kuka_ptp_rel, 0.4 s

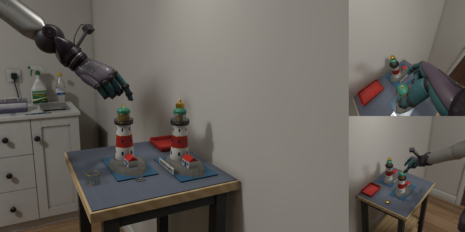R joints -54 29 -56 114 -3 3 86, 601 31 212, 51 32 -80, 53 -85 0, 46, tips 15 6 122, 15 90 124, 6 43 74, -10 40 66, -21 39 60. Torso joints 660. Base. Camera 469 -854 346, 31 92 -22, 95 -32 1

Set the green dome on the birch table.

PTP_REL {A1 2.29, A2 3.66, A3 2.87, A4 -0.42, A5 1.49, A6 -2.73, A7 0.92}
GRIP(29.8)
SET_thumb({thumb_x 1.1, thumb_y 9.5, thumb_z -11.3})
SET_index({index_x 1.3, index_y -8.3, index_z -11.7})
